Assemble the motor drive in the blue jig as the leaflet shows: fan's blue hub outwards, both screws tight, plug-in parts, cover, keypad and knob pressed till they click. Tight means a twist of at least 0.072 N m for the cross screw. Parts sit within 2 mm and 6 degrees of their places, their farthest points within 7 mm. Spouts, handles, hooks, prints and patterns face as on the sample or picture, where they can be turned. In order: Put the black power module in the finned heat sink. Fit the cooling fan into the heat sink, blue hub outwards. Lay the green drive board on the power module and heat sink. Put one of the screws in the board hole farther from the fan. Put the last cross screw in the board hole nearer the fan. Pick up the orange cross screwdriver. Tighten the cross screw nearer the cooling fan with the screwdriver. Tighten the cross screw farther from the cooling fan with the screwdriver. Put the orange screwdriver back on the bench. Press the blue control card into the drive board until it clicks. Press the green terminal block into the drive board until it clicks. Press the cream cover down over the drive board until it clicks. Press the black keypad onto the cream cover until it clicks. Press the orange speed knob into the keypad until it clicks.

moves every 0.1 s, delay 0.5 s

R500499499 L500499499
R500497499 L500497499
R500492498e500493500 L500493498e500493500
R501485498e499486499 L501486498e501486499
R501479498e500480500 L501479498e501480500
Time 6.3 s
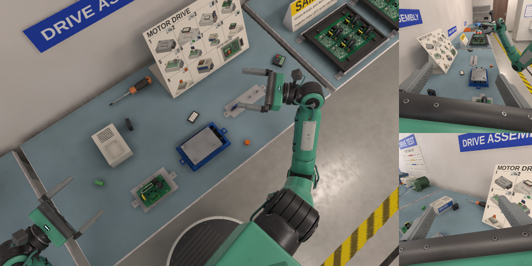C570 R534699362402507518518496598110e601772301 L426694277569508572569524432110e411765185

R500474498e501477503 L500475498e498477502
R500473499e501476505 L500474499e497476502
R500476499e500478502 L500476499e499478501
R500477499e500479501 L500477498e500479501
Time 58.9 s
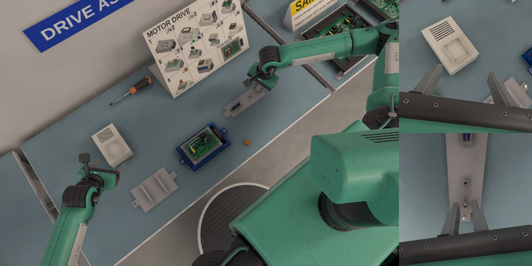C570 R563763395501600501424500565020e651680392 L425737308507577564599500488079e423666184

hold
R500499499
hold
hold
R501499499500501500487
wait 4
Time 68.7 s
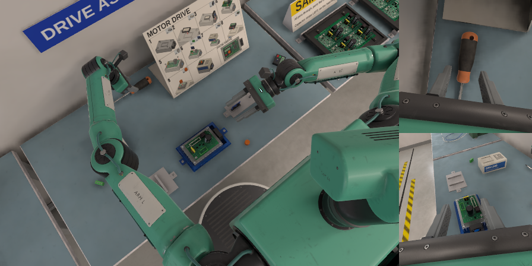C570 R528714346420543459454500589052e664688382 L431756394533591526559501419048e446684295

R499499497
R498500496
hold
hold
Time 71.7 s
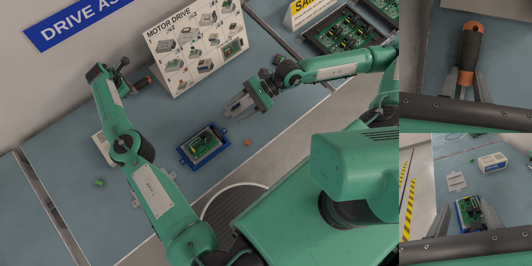C570 R527714346420543459454500589052e663689382 L431765395533591525559501419026e457688303

L513475476501501499500
L519475469501501498500
L525476462501501497500
L529479458502501497500
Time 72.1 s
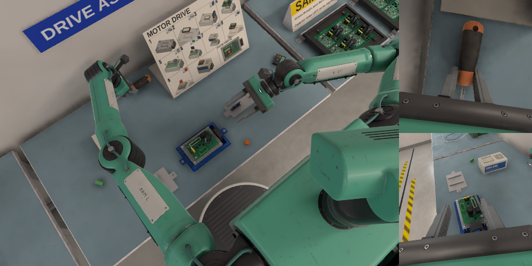C570 R527714346420543458454500589052e663689382 L432760393533591526559501419026e445686294

L531481458502501497500
L533483459502502496500
L536484462502502496500
L539485466502502495500e490497472
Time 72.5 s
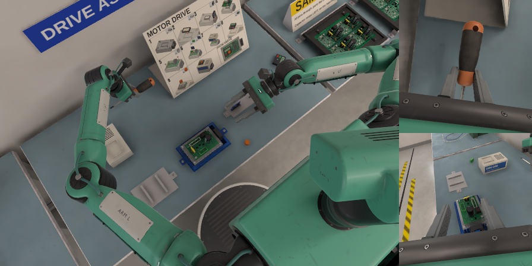C570 R527714346420543458454500589052e663689382 L441749378535590527559502419026e429684274

L542485469503503494500
L545484473504503494500
L548484477504503493500
L550484480504504492500
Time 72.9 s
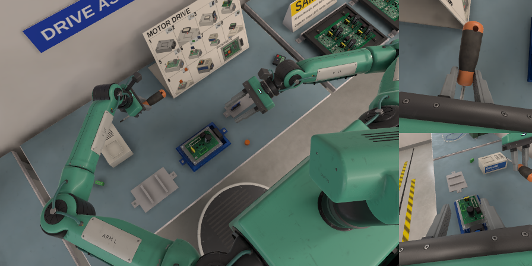C570 R527714346420543459454500589052e663689382 L454743363539588529557502418026e421682256

L550485481504504492500
L548485478504503492500
L546484476505503492500e500504492
L541484474504503493500
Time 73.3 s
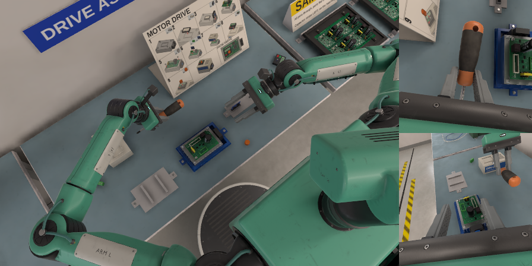C570 R527714346420543459454500589052e663689382 L473737352547582532554502416026e419682247

L535486474503503494500
L525490479502502496500
L515493486501501497500
L507496493
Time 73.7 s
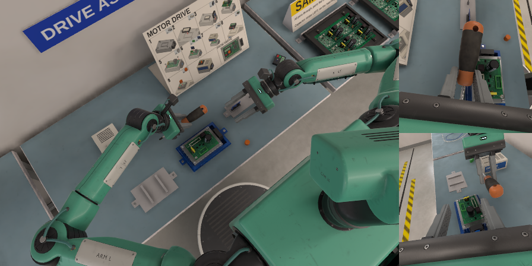C570 R527714346420543458454500589052e663689382 L494731343557574535550502413026e419685243

hold
hold
hold
hold
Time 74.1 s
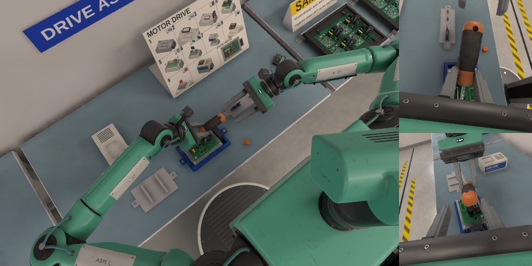C570 R527714346420543459454500589052e663689382 L506727335563569535548501412026e418686240

hold
L499500499
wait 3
R496502496
R490505493
R483509490
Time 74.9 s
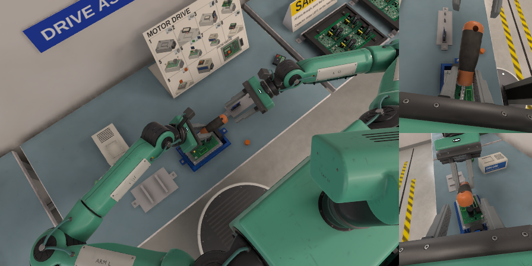C570 R527714346420543459454500589052e663689382 L506727335563569535548501412026e418686239

R478512487
R475513486e470524504
R476512486e471522503
R482508488
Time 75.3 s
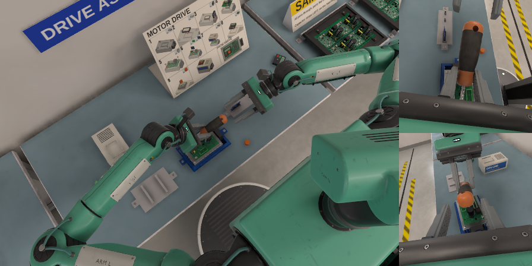C570 R525716344420543458454500589052e661691383 L506727335563569535548501412026e418686239

R489505492
R495502496
hold
hold
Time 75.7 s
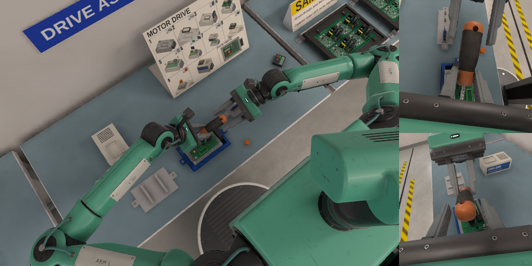C570 R515721339420543458454500589052e649701384 L506727335563569535548501412026e418686239

hold
hold
hold
R501499500
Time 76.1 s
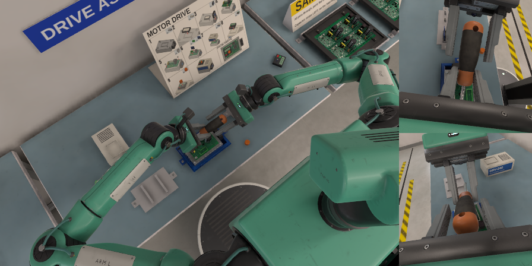C570 R512723337420543459454500589052e645704384 L506727335563569535548501412026e418686239

hold
hold
hold
R501499499500500500460
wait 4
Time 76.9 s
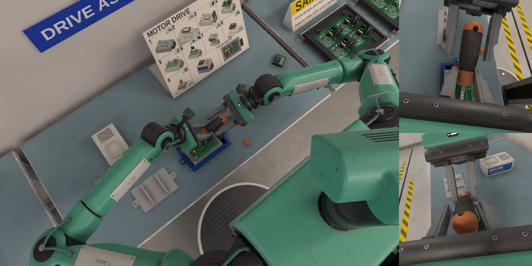C570 R512723338420543458454500589052e646704384 L506727335563569535548501412026e418686239

hold
L501499498500500500522
hold
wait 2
L498495499
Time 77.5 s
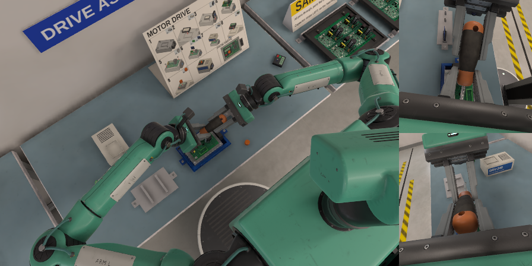C570 R512723338420543458454500589032e646704384 L506727335563569535548501412026e418686239

L495488497
L493482494
L490479492
R500498499501499499500 L483482487
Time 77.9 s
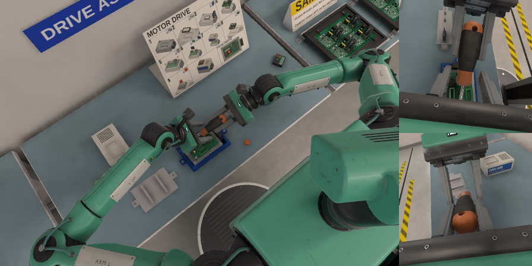C570 R512723338420544458454500589032e646704384 L506727334563569535548501412048e418686239

R500495499502498497500 L473490480
R499490499504496494500 L465495472
R499486499505494491500 L460497467e498485450
R499484500507493489500 L458497466
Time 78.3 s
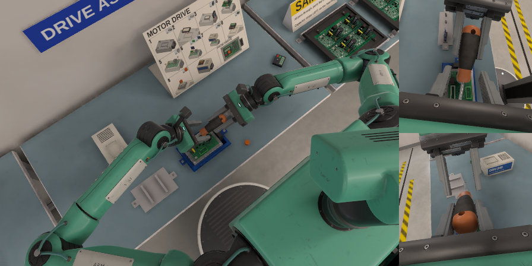C570 R512723338420544458454500589032e646704384 L502719332563569535548501412048e417682236

R499484502508492488500 L458497467
R500484502509491487500 L458497467500501501500
R500485502510491487500 L458497467
R500487502510492488500 L458496467
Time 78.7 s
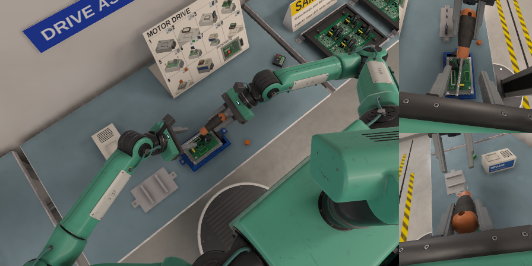C570 R512719338427552457449500586032e641701387 L489717322563569535548501412048e415677218

R500488503510492488500 L458497466
R500488504511492488500 L460497468500500500500
R500488504511491489500 L462497470
R500489504512491489500 L469497475
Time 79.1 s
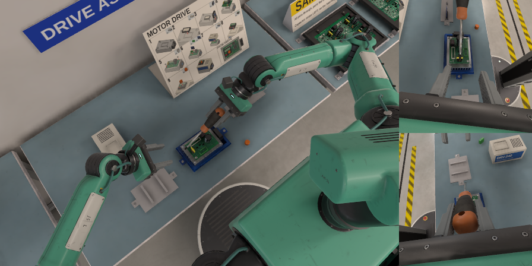C570 R511713339444571457438500579032e627694395 L470716307563569535547502412048e418671197

R500490504512492489500 L479498483
R500491505512492490500 L489498490
R500493505512492491500 L496499496
R501495505513492491500
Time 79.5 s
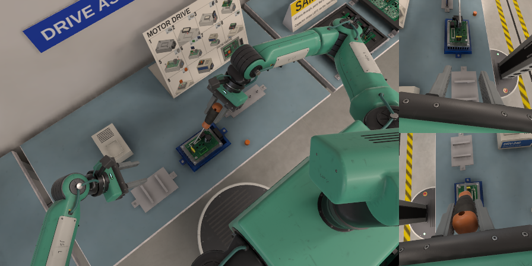C570 R510707341466587465428499569032e612685399 L450714291563569536547502412048e424664181

R500496506513492491500
R500499506513492491500
R500505505513492492500
R500513504511493494500
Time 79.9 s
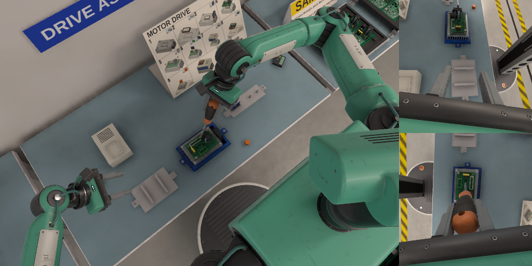C570 R510704342481595477421499561032e598675401 L445714287563569535547502412048e426662177

R500520502506496497500
R501523501503498499500
R502520500
R502513500500488500500
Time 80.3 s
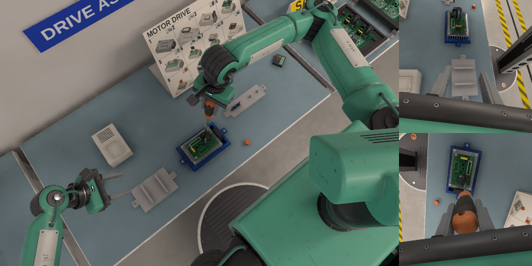C570 R509705345496600495414499551032e586668400 L445714288563569535547501412048e426662178

R502505499499466500500
R501500499500451500500
R501498500500447500500
R502499500500446500500
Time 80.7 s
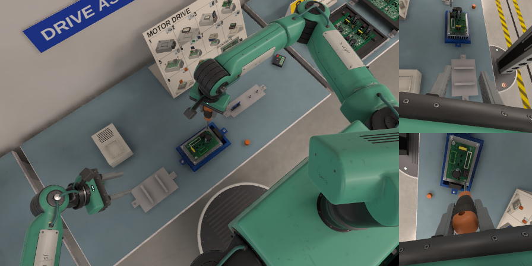C570 R509714345500600501412499547032e584671399 L445714288563569535547501412048e425662178

R502499500500446500500
R502499499500458500500
R501499500500479500500
R501499500
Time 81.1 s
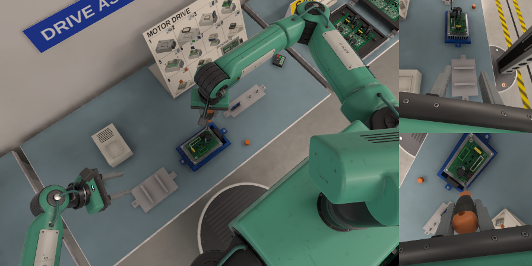C570 R509715345500600501401500486032e584670399 L445714288563569535547501412048e426662178

hold
hold
hold
hold
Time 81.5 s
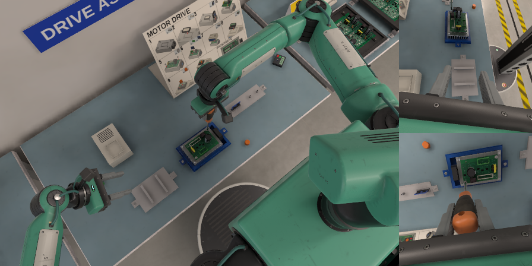C570 R509716345499600501425500433032e584668399 L445714288563569535547501412048e426662178

R503499500 L503498500
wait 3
R501501500
R501503500
R501505500
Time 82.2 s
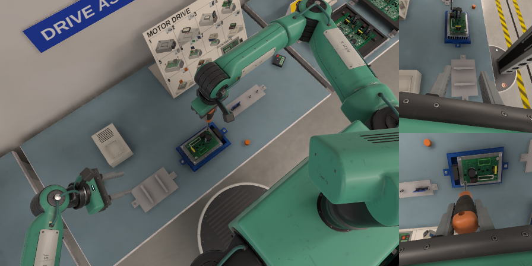C570 R509716345499600501426500433032e584668400 L446714288563569535547501412048e426662178

R502506500
R502504499
L502499500
R502501500
hold
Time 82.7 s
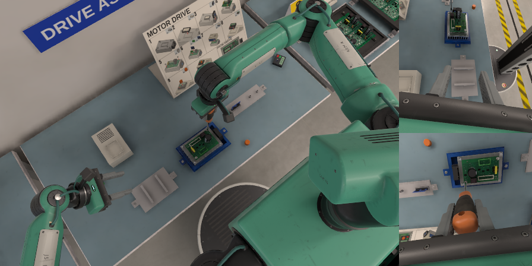C570 R509717346499600501426500433032e585669399 L446714288563569535547501412048e426662178

R502501500500503499500
R502502500500523500500
R502502500500544500500e499504499
R502502500500554500500
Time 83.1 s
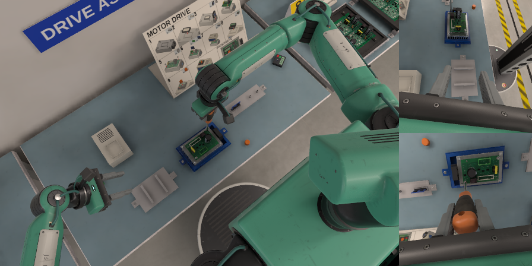C570 R509718345498600501425500433032e585670399 L446714288563569535547501412048e425662178

R501502500500556500500
R501502500499556500500
R501502500500556501500
R502502500500556501500
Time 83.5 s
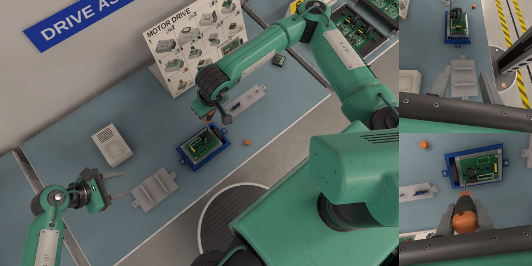C570 R509718346499600501412499452032e585670399 L446714288563569535547501412048e425662178

R501502500500556501500
R501502500500557501500
R501502500500557501500
R501502501500556501500
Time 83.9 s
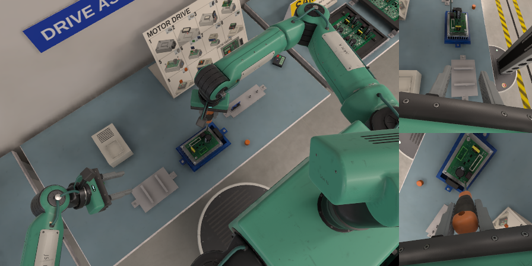C570 R509718346500600501409499542032e584673399 L446714288563569535547501412048e425662178

R501502500500556501500e500495501
R501502500501557501500
R501502500501557501500e501499501
R501502501501556501500
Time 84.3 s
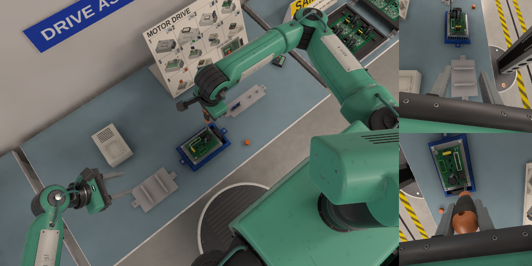C570 R509718345500600501460499592032e584677398 L446714288563569535547501412048e425662178

R501501501501556501500
R501502501501556501500e500496501
R502501501501553501500
R502501501501534501500
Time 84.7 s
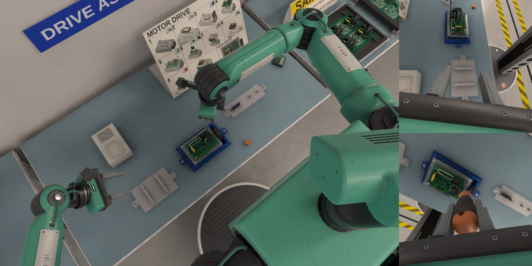C570 R509718345500600501551500586032e584677398 L446714288563569535547501412048e425662178

hold
hold
R501501501501501500500
hold
